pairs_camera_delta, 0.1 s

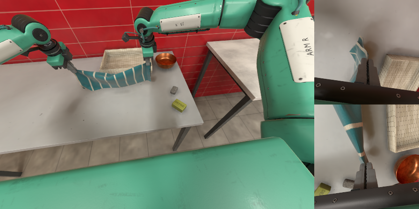R -52 -233 603, -4 36 93, -16 -92 35, 2. L -434 -181 565, -5 35 93, -16 -93 34, 2. Base. Head -9 54. Camera 549, 0 -58 -82

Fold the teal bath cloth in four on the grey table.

R: position x=+0 y=+0 z=+0 grip=-2 | L: position x=+0 y=+0 z=+0 | base forward=+0 left=+0 turn_left=+0.0 | head pan=+0.1 tilt=+0.0
